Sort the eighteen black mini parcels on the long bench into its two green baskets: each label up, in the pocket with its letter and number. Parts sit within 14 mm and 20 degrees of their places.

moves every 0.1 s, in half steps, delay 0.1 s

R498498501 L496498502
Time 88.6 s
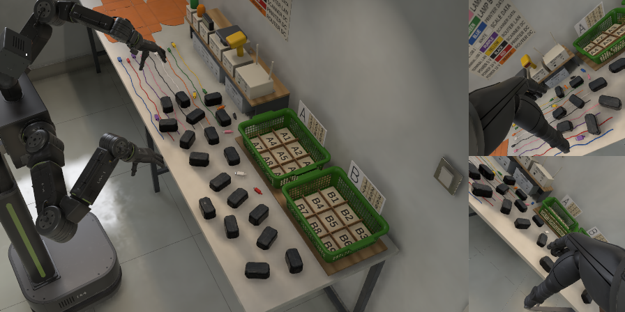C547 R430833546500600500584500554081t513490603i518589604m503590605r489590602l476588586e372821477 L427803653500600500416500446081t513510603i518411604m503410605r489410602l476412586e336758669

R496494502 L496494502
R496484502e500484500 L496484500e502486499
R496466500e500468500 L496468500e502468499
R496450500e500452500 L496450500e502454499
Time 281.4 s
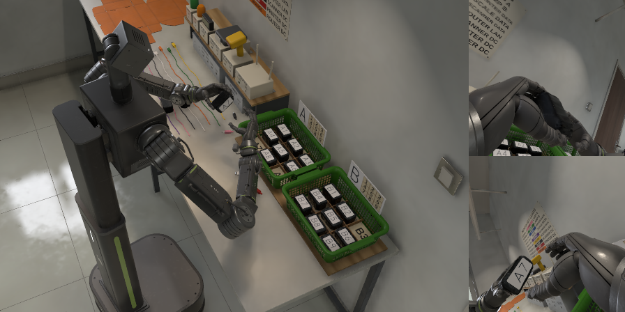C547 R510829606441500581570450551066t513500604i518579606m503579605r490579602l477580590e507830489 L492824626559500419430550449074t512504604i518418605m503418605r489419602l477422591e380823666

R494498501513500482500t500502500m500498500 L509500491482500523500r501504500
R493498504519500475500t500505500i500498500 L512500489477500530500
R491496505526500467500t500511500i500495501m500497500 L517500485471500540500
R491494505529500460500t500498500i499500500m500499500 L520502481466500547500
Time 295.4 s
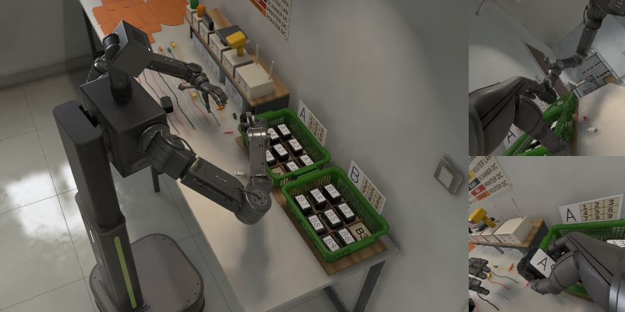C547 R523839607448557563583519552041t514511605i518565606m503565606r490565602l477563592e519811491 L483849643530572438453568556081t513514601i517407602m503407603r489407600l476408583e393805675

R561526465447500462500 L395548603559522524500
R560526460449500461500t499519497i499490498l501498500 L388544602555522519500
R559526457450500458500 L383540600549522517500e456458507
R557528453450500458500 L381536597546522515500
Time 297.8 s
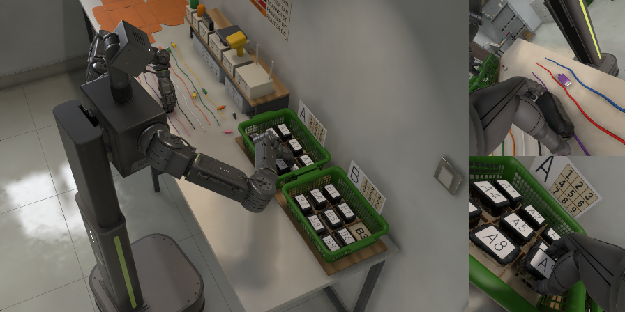C547 R551875586495600499587505549041t512510604i517564605m503564606r490565602l477563592e522812501 L429886690500600499470501595081t513512603i517410604m503410605r489409601l476413586e378799675

R498532496t500505500i500498500m500498500r500499500l500499500 Lt500488501i500506501m500512500r500510501
R499516498t500499500i500501500m500501500r500501500l500501500 Lt500503499i500496499m500512500r500511500l501508503
Rt500499500i500501500m500501500r500502500l500502500 L499500498t500499500i500505501m500501500r500501500l500501500
Rt500499500i500502500m500503500r500503500l500503500 L499496498t499489503i500509502m500500501r500501500
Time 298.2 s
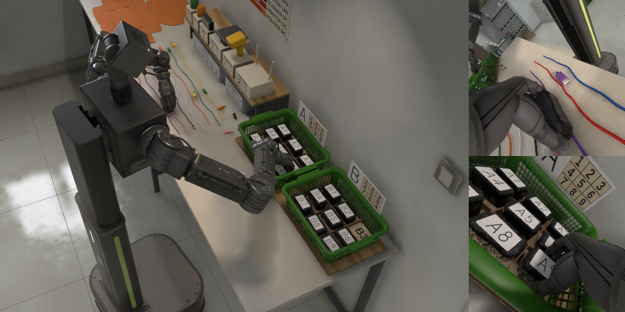C547 R551879586496600499587504549045t512508604i518565605m503565606r490566602l477564592e522813502 L428887690500600500470500595081t513512602i517413604m503419605r489420602l477423591e378800675

R499490498t500498500i500503500m500503500r500503500l500503500 L499482498t499478504i500514503r500501500
R499478498t500496500i500504500m500505500r500504500l501504500 L501466497t500481503i500509501m501502500r501501500
R499460498 L502438495t500478504i500515501m501509500r501502500l500502501
R498448496t500499500i500503500m500504500r500503500l500505500 L506416490497498499500t500480504r501503501l500503502
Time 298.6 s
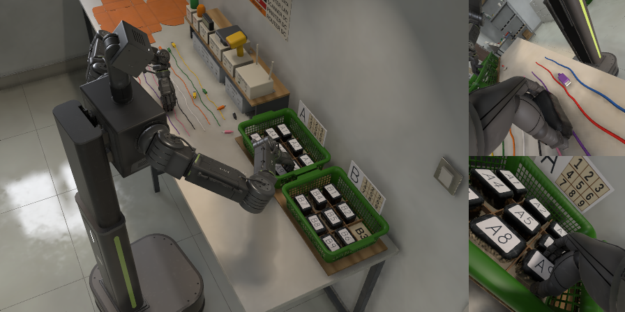C547 R551876586496600499587504549052t512505604i518569605m503570606r490570602l477568592e522812501 L429882690500600500470500595079t513507604i518416605m504416605r490417602l477421590e376797675

R498430496t500502500m500502500l500503500 L523394479490492498500m500509500e476458501
R497420499505498502500t500503500i500501500m500500499l500503500 L544384467484484495500i499513501m500508500
R484424508518494504500l500502500 L560376456478478493500r500502500
R471436517536490509500t500498500i500504500m501503500r500504500l500503500 L568374449473476491500
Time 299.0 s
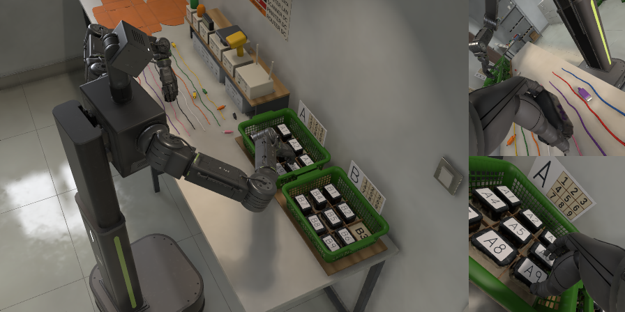C547 R550863586495600503586503550051t513507604i518571605m503571605r489571602l477572592e523808498 L435863685503600493462508592081t513510603i518416604m504416605r490417602l477424591e371790675

R458454524548488511500t500493500i500508500m500508500r500508500l500506499 L571372446470474490500
R453466526553488511500 L572372443470474490500
R451474527554486513500m500505500l500505498e484504459 L574374442470472490500
R451476527555486515500 L578380438469470491500
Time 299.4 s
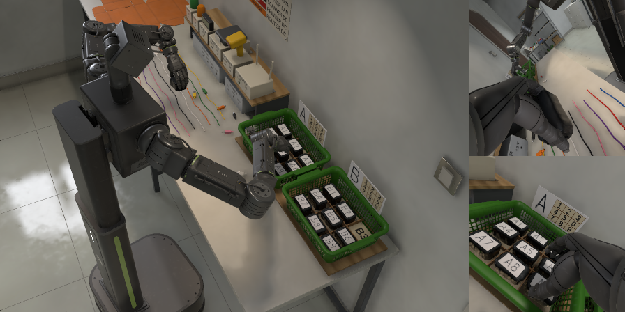C547 R542856592487594531582493556065t513500605i518578605m503578605r489579602l477578591e520808490 L448840675511597478449525583081t513510603i517416604m504416605r489417602l477424591e369787675

R453474526555484515500 L584392432462468492500
R453470526555484515500 L592408426456466493500
R452466525556484517500 L599438418448462495500e531500509
R451460523556484517500 L603472411441460499500e545514509
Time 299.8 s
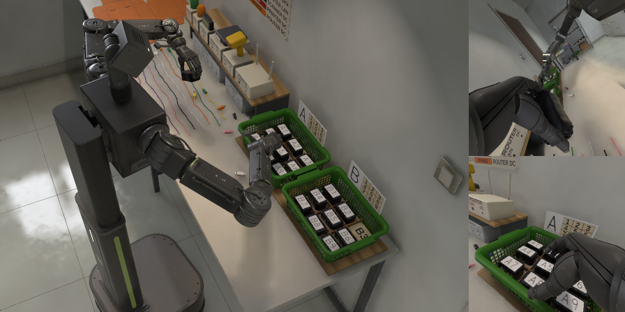C547 R533850598475578557578481560066t513500604i518578605m503579605r489579602l478577591e517810485 L464824662521589458436544562081t513510603i517416604m503416605r489417602l477424591e372786676

R452458520554484517500 L599512409435460504500
R451456518554482517500 L591542413431462506500
R451458518554482517500 L574552420431464506500
R452458516553482516500 L559542427430466504500
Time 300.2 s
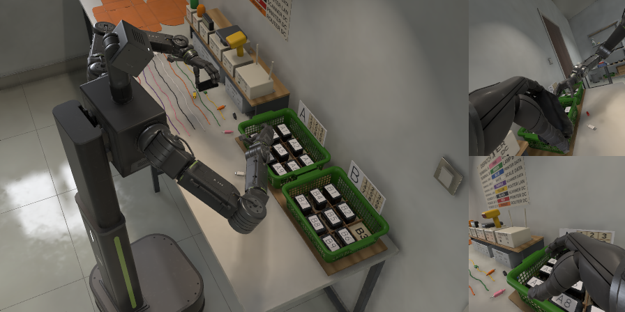C547 R525842602461553575574470560066t513500604i518578605m503579605r489579602l478577591e513815483 L481827647530567433424560525081t513510603i517416604m503416605r489417602l477424591e381793677

R451460514553482516500 L546526432429468502500
R450460512553482516500 L537512436428468501500
R454464512550482515500 L528500441429468498500
R460468509545484513500 L522492446433470496500
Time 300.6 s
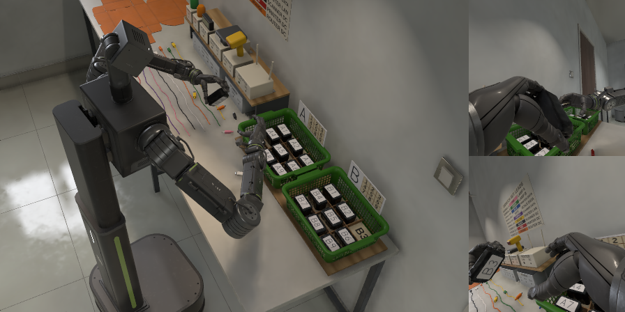C547 R516834605449525582571458556066t513500604i518578605m503579605r489579602l478577591e509823484 L489828635544535417422561485081t513510603i517416604m503416605r489417602l477424591e383807674

R466472508538486512500 L517488453439474495500
R470478507531490509500 L511486461448478495500
R478482505524492508500 L506488468461482498500t501478504i500514502m500508500
R484488504518494504500 L502490477470488499500
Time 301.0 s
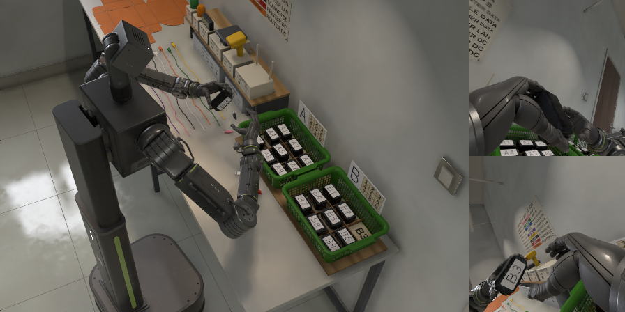C547 R511829606442505582570451552066t513500604i518578605m503579605r489579602l478577591e507828488 L492825628556507417428553455081t513509604i517416604m503416605r489417602l477424591e381821667

R489490501 L500492487
R494496501 L499496494493496499500
L499498498497498499500
hold
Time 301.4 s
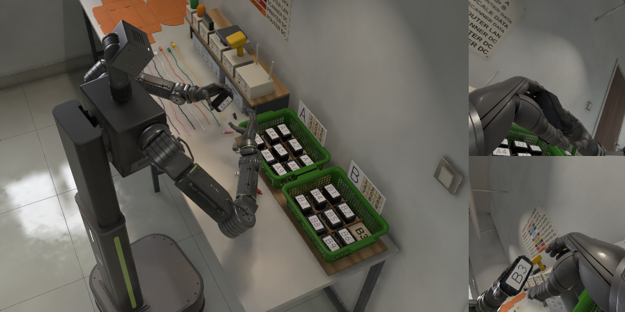C547 R509828607441500581570450551066t513500604i518578605m503579605r489579602l478577591e507829489 L492824626559501419430550449080t514509604i518416604m503416605r489417602l477424591e380824665

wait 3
L497500499
hold
L496500500
Lt499479503i500515501r501503501
L497498499
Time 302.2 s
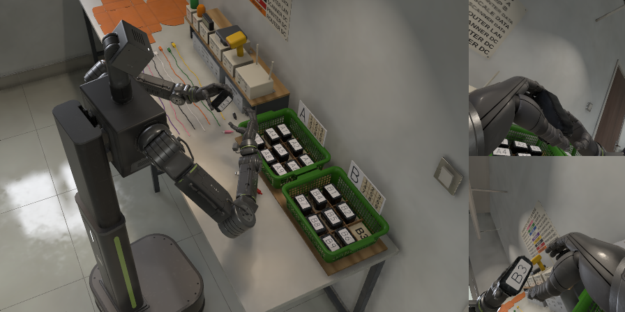C547 R509828607441500581570450551066t513500604i518578605m503579605r489579602l478577591e507829489 L492824626559500419430550449080t513508604i518416604m503416605r490417602l477424591e380824665

hold
hold
R497498499504500495500t500503500i500499500m500499500r500499500l499502499 L503498496496498505500
R496498500508502489500t500509501i500496501m500498500 L505500493491498513500
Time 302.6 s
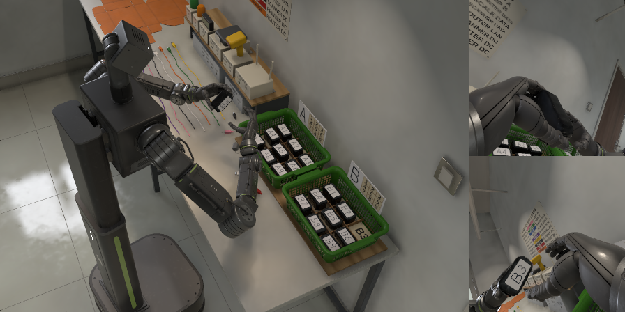C547 R509828607441500581569449551066t513500604i518578605m503579605r489579602l478577591e507829489 L492824626559500419430549449079t513508604i518417604m503416605r490417602l477424591e380824665

R495496503512504480500t500504500i500499500m500499500 L510500488483496524500
R493496504516504474500t500499500 L512502485476494532500t500480503m500508500r500502500
R493494504520506465500 L516500478471492540500
R491496505523508457500 L519500475471492544500e496604408
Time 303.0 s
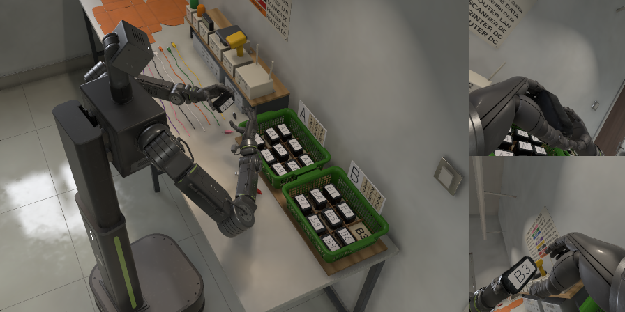C547 R509828608443502582562435544062t513503605i518577606m503578605r489578602l477576591e506832491 L495825624562500421424529441079t513508604i518417604m504416605r490417602l477424591e379829661

R489494505528508450500t500498500 L519500475469492545500e508624375
R490494507529508447500 L516500478467490546500e525612368
R490492507532508448500 L514502484469488545500e538580391
R488496508529508451500 L516502487472488541500
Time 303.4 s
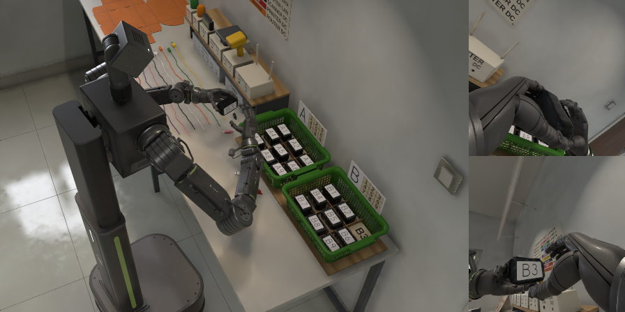C547 R508827609448504586540413528064t512501605i518577605m503578605r489578602l477576591e505835496 L499825620565503424424495435079t513508604i518417604m504416605r490417602l477424591e382848640

R483496515522506460500 L512502489477492534500
R477496521516506469500 L511500490483494524500
R472496525509504482500 L505498493491496513500
R472496525t500502500i500498500m500497500r500497500l500497501 L500498496496498506500
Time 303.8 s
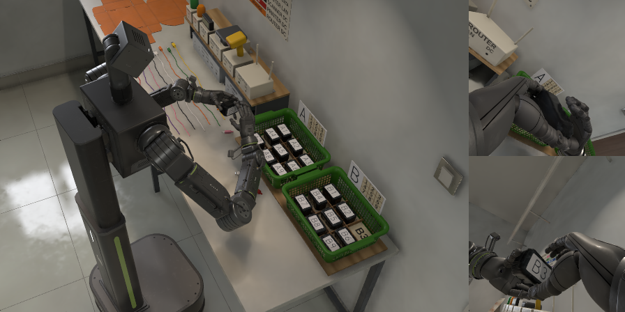C547 R504827612452504588522404516064t512501605i518577605m503578605r489578602l477576591e504838501 L501825619568505426430475434079t513508604i518417604m504416605r490417602l477424591e388852633

R480496517t500507500i500492500m500492500r500492500l500492501
R487498509t500511500i500489500m500488500r500488500l500488500
Rt500511500i500489500m500488500r500488500
Rt500510500i500488500m500488500r500488500 Lt500485503i499511502m500506500
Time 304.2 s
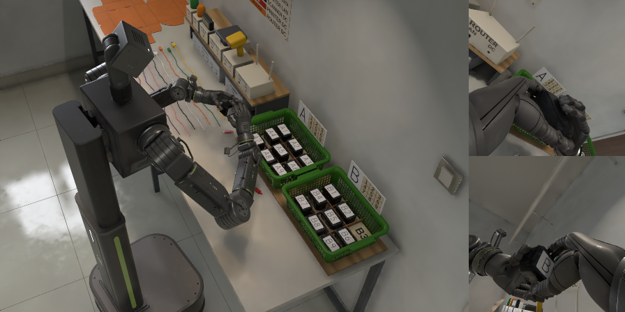C547 R502826615453504588521403516046t512509605i518568606m503568606r489568602l478564593e503839503 L501825619568506427430474434079t512508604i518417604m503416605r490417602l477424591e388852633

R499500498t500501500i500499500m500499500r500499500l499501499 L501498497t500495501i500504501m500502500r500501500
R501500497t501509499i500498499m500499499r500499499 L500498496t501500500i501500500m500499500r500499500
Rt501517498i500495499m500499499r500498499 Lt501501499i501499500l500499499
Rt501519497i500492498m500496498r500498499 Lt501501499i500498500m500498500r500498500l500498499
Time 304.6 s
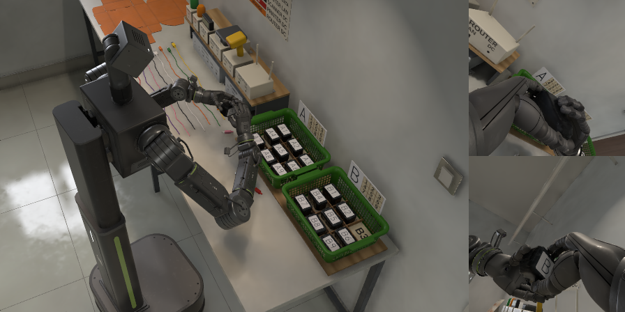C547 R502826615453504588521403516044t513510605i518567605m503568606r489568602l477564592e503839503 L501825618568506427430474434081t513510603i518415604m503415605r489416602l477424591e388853633

Rt501519497i500489499m500492499l500499500 L499498498t500502498i500498500m500498500r500497500l500497499
R501498497t500519497l500497500 Lt500507497i500494499m500493499r500492499l500495498
R510500488 L494498505t500508496i500489495m500491497r500490497l500491495
R523500475498502501500 L488498511t500506498i500492497l500488493
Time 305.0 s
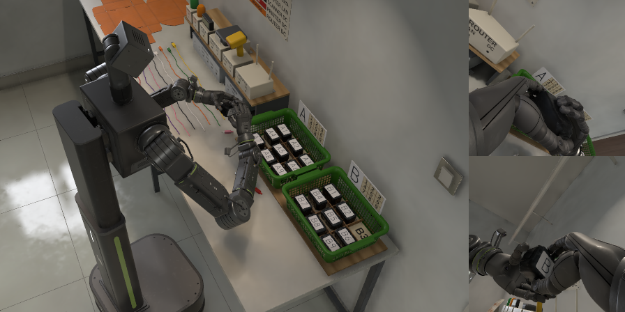C547 R503826614453504588521403516043t513511605i518566606m503567606r489567602l477562592e504838503 L501825619568506427430474434081t513515600i518409603m503409604r489409601l477419589e388853633

R545506461491510500500 L482500514501498497500t500501499i500496498l499488493
R568512448479520499500 L483500511504498494500t500499501
R592520435468532498500 L488504504509494487500i500501500l499496497
R609524427461540498500 L498504496514492479500t500499501i500505502m500502501r500502501l500505503
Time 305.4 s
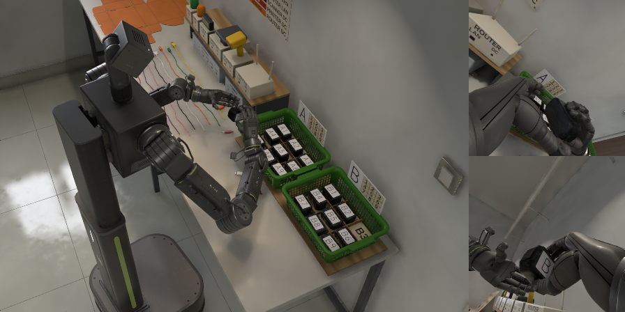C547 R514829606462514591523405524043t513510605i518566606m503567606r489567602l477562592e505834493 L499825621569505428430478432081t513516600i518405601m503405602r489405599l477409583e385852634

R621526420456546498500 L503508489517488471500t500494503i500509504m500508503r500508503l500509505
R625528418454548499500 L504510487521486467500t500489504i500511504m500511503r500511503l500510505
R625526416453550500500 L501514488524488463500t500488504i500510503m500511503r500511502l500504502
R625524416452552498500 L498512492526492462500t500490502i500508501m500507501l499501500
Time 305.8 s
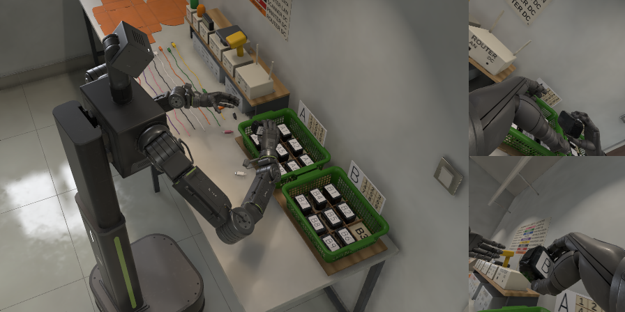C547 R537835592488539591531414541043t513510605i518566606m503567606r489567602l477562592e505823478 L500827619574500433433499426079t513507604i518416605m503415605r489415602l478422590e382854627

R625522414452552498500 L494510501527498464500i500506500m500505500r500505500
R623522415450552499500 L489508510527506466500i500503500m500504500r500504500
R624518412450552499500 L485504519527514470500t500498500m500501500
R622516409450554499500 L481500528528518475500t500491501i500504501m500502500
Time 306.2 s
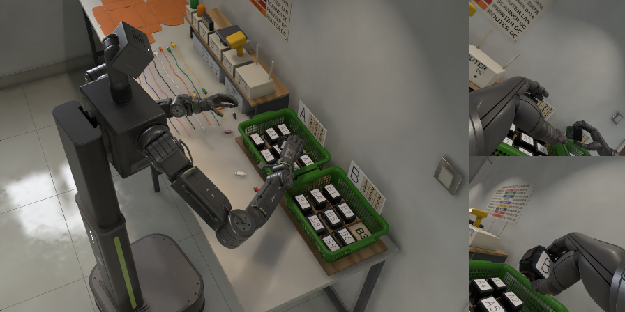C547 R560840576515564575545428553043t513510605i518566606m503567606r489567602l477561592e506813470 L499828620573496431434526429068t513501605i518421605m503420605r489421602l477423591e379849639

R617516404450552499500 L481498532523520479500t500497500i500502500m500501500
R613518400451550500500t499519497i499489498m501493498r501498500 L481496532522520482500t500492501i500505501m500503500
R610520394452546502500 L482496527519518484500t500504499i500498499m500501500
R607522389454544503500 L485496523516516487500
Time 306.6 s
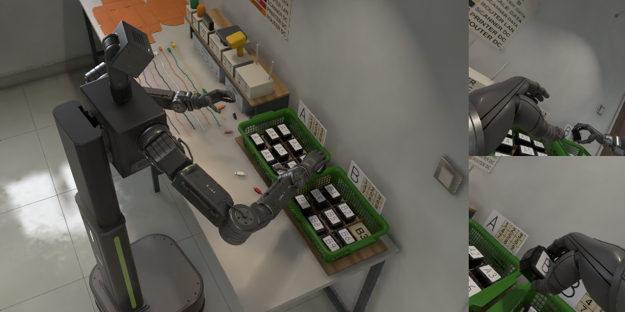C547 R582844558533583546562445556043t512510605i517566605m504566606r490567602l477561592e508804468 L496828625564498423431543442059t513495605i518425606m503422605r489421602l477423591e380835657

R605524386455540505500 L487496518512512492500m500499500
R603526385456538507500 L489496514509510495500i500498500
R598526385456536507500 L493496508505506497500
R593526387457534508500e528500537
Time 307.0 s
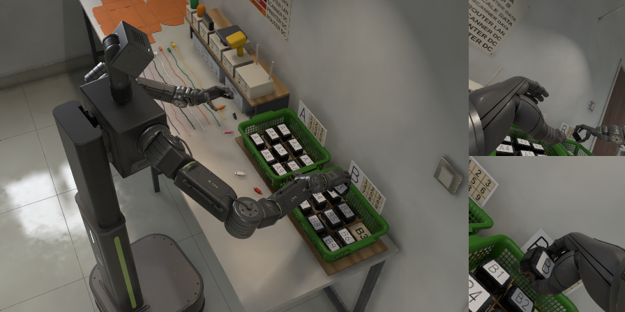C547 R601849537537592515576461552043t512510605i517566605m504566605r490568602l477561592e512800471 L494828627559500419430549449067t513500604i518421605m503421605r489421602l477423591e381828662

R583524399463530507500e528502542
R570520413468526507500
R552516435475520504500
R535512455481514503500
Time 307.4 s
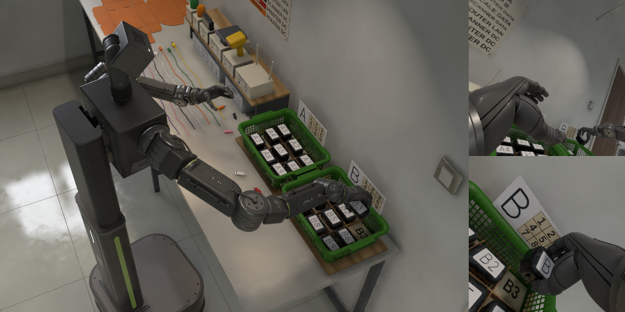C547 R614854520532594491586475545043t512510605i517566605m504566605r490568602l477561592e516800477 L494828628559501419430550449067t513500604i518421605m503421605r489421602l477423591e381828663

R519506475
hold
R501498497
hold
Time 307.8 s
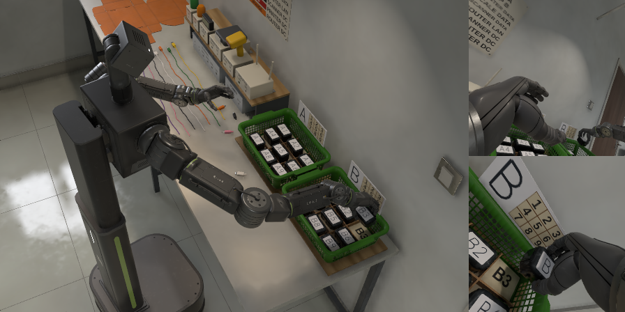C547 R617855516531594486587477543043t512510605i517566605m504566605r490568602l477561592e518801480 L494828628559501419430550449067t513500604i518421605m503421605r489421602l477423591e381828663

hold
R499512503
R500528504
R502554504498502501500
R502574504
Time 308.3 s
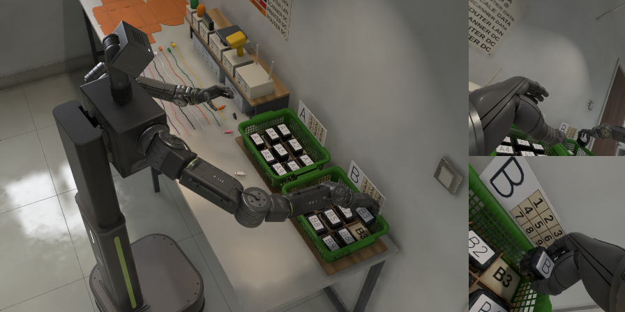C547 R617858517532594485587477543043t512510605i517566605m504566605r490568602l477561592e518803482 L494828628559501419430550449067t513500604i518421605m503421605r489421602l477423591e381828663

R502586504t501519497i500490499r500498500
R502588504
R499572503
R498554501t501515498i500492499m500495499
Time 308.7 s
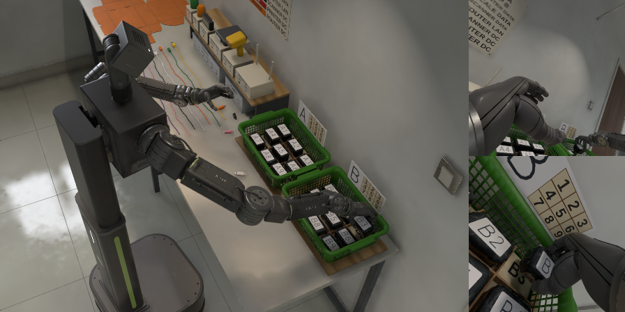C547 R618873517531594485588478543043t512510605i518566606m504567605r490568602l477561592e519811490 L494828628559501419430550449067t513500604i518421605m503421605r489421602l477423591e381828663

R497530499t500505500i500497500m500498500r500499500
R497514499t500499500i500501500m500501500r500501500l500501500
R497504499t499499500r500502500l500502500
R496498502t500499500i500502500m500502500r500503500l500503500
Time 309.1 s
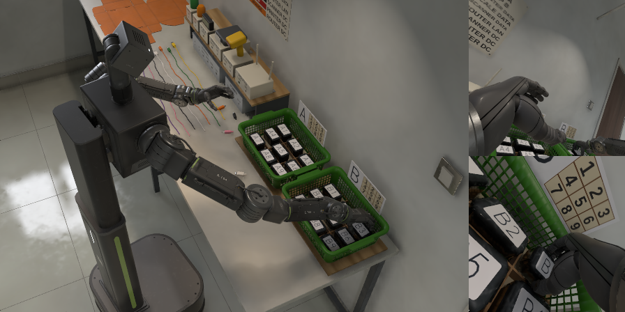C547 R618879517531594485588478542046t513508605i518567606m504568606r490568602l477562592e519813493 L494828628559500419430550449067t513500604i518421605m503421605r489421602l477423591e381828663

R494482501t500498500i500503500m500503500r500503500l500503500
R493462499t500497500i500504500m500504500r500503500l500504500
R489434497t500497500
R483412493t500499500l500507500
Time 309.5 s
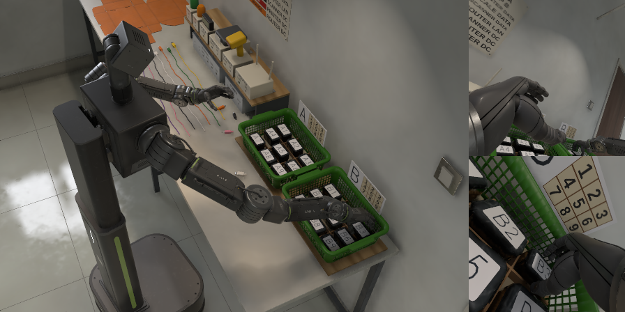C547 R618875517531594484588478542052t512506605i518570606m504571606r490571602l477566592e519811489 L494828628559500419430550449067t513500604i518421605m503421605r489421602l477423591e381828663

R464392487501500502500t500501500l500507500
R444380479499500503500
R424376474497502504500
R411382471t500497500i500504500m500504500r500504500l500504499
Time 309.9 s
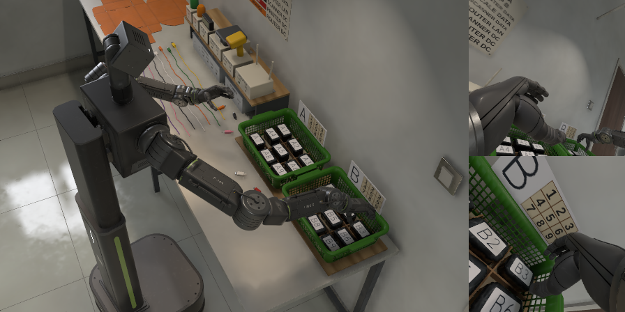C547 R612857514531594484588479542053t512506605i518571606m504572606r490572602l476573592e514800473 L494828628559500419430550449067t513500604i518421605m503421605r489421602l477423591e381828663

R411400467t500491500i500510500m500509500r500510500l500508497
R420422462503500501500t500487499i500511500m500513499r500513500l500510496
R437444465503498501500i500509500m500510500r500509500l500508497
R453462470503498501500i500505500r500505500
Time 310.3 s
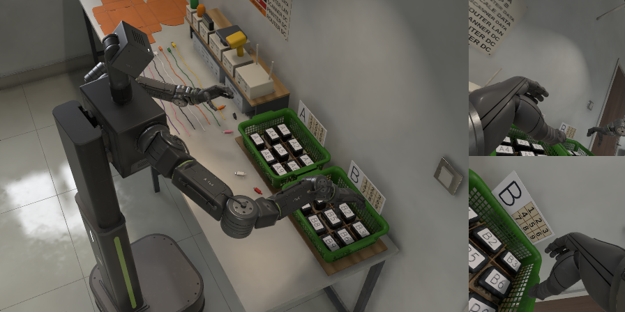C547 R598840508531594483588478542073t512497605i518582606m504582605r490583602l476582589e505786460 L494828628559500419430550449067t513500604i518421605m503421605r489421602l477423591e381828663

R473478482t500498500
hold
R495496498
hold
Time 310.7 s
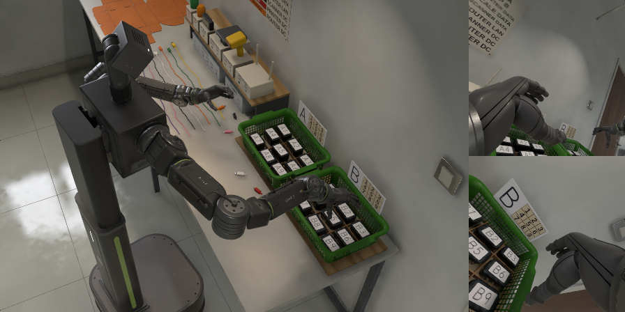C547 R593837506531594484588478542080t512493604i518584606m504586606r490586602l476585588e502782457 L494828628559500419430550449067t513500604i518421605m503421605r489421602l477423591e381828663

hold
hold
hold
R496498502
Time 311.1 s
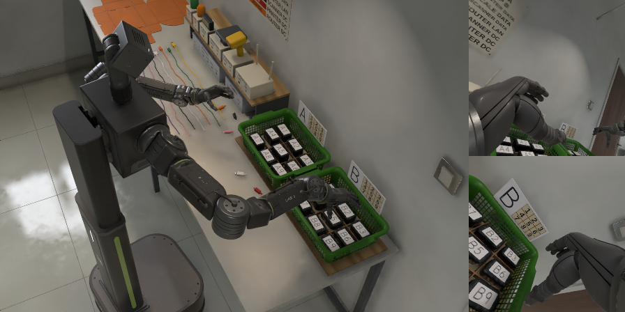C547 R593837505530594484588479542079t512493604i518584606m504586606r490586602l476585588e502782457 L494828627559500419430550449067t513500604i518421605m503421605r489421602l477423591e381828663

hold
hold
R496496502
hold
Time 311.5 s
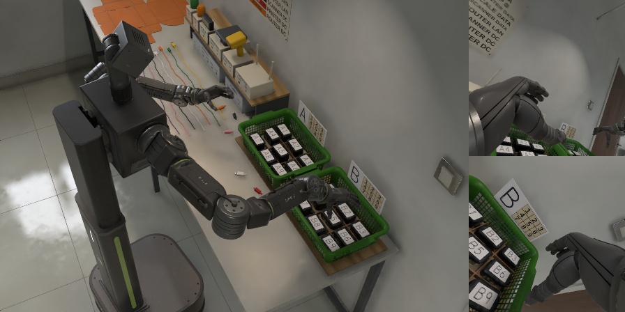C547 R593837506530594484588479542079t512493604i518584606m504586606r490586602l476585588e502782457 L494828628559500419430550449067t513500604i518421605m503421605r489421602l477423591e381828663

done
